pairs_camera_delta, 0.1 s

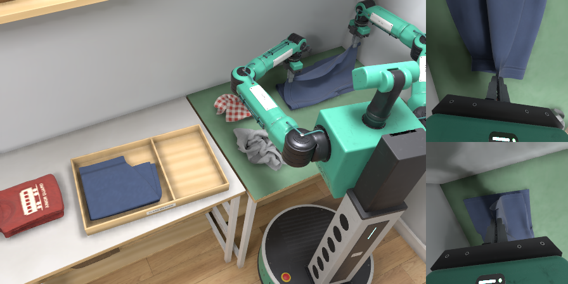R 737 -509 2034, 0 67 74, 39 68 -62, 3. L 383 -312 1938, 1 69 73, 35 68 -65, 3. Base. Camera 2166, 3 -64 -76

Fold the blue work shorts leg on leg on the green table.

R: position x=-7 y=+1 z=+31 rotation rx=+4.1 ry=-0.8 rz=+0.8 grip=+3 | L: position x=-4 y=-1 z=+17 rotation rx=+0.8 ry=-0.6 rz=+0.5 grip=-1 | base forward=+0 left=+0 turn_left=+0.0
